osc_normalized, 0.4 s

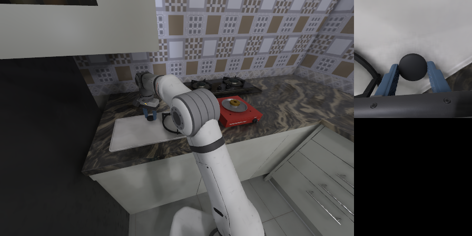R 488 472 39, 0 1 -100, 6 100 1, 46. Camera 6 173 479, 74 21 -64, 27 -96 0

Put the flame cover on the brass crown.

[0.001, 0.000, 0.094, 0.000, 0.000, 0.000, 0.35]
